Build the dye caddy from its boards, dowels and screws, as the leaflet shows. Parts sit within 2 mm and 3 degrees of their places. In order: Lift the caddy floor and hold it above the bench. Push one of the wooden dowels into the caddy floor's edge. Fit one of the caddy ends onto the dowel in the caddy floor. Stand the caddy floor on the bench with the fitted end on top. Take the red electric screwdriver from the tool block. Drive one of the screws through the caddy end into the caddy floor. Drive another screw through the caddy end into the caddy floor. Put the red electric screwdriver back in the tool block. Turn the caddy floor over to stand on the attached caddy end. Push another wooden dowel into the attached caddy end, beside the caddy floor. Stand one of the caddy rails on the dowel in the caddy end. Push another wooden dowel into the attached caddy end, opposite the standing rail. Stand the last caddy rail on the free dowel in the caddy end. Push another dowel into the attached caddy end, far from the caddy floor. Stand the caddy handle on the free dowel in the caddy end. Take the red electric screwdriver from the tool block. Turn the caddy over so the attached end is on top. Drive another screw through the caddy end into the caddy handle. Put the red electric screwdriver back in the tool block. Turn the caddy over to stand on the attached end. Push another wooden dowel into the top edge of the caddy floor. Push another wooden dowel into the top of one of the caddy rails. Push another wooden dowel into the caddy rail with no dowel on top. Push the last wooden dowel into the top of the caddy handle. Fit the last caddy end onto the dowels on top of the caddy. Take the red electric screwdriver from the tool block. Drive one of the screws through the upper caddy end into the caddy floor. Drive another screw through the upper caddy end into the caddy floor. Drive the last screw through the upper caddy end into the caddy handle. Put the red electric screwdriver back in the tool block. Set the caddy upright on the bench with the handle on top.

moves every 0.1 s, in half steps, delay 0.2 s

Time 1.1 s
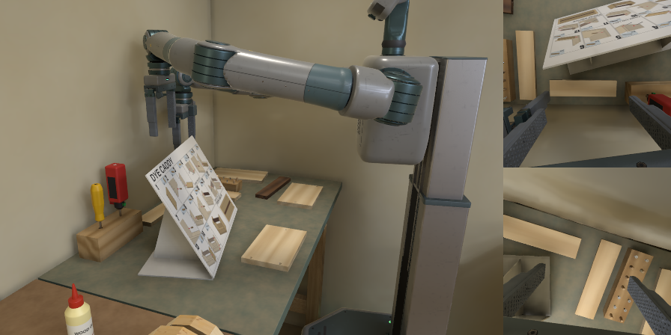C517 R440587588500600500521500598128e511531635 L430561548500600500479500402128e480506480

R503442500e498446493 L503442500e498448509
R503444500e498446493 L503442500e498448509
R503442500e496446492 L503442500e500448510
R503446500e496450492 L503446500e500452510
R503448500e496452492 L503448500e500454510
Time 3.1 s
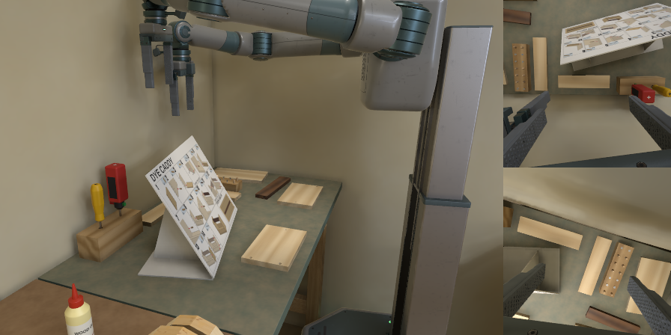C517 R440553588500600500521500598128e511495635 L430526548500600500479500402128e480470480

B502533506
B503543508
B504552510
B504559512
B504563513
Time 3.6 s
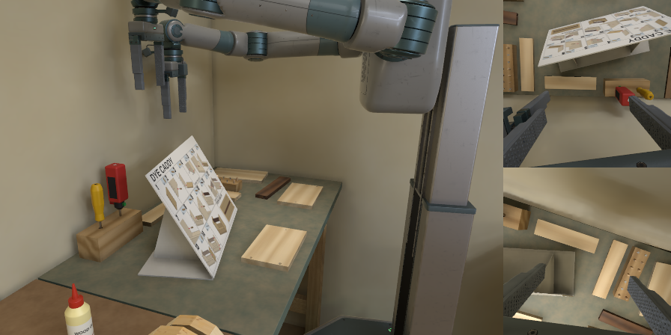C517 R435553570500600500519500598128e506495620 L426526530500600500481500402128e477470465

B504567513
B505569513
B505570514
B504568514
B504566513
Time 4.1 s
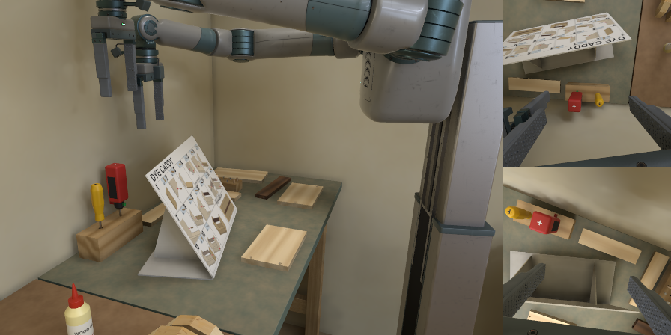C517 R424553528500600500514500599128e493495583 L417526488500600500486500401128e472470426

B504561512
B504555511
B503547510
B503538508
B502528505
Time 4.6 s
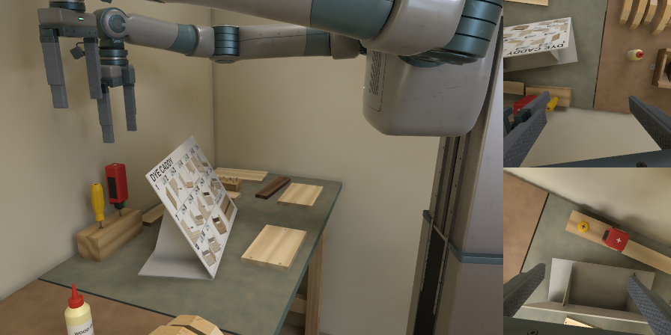C517 R416553487500600500510500600128e482495545 L411526447500600500490500400128e468470388

B501518503
hold
hold
hold
hold
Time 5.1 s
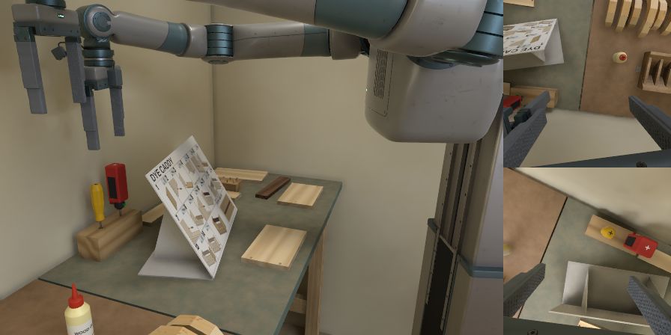C517 R414553474500600500508500600128e479495531 L409526434500600500492500400128e467470372

hold
hold
hold
hold
hold
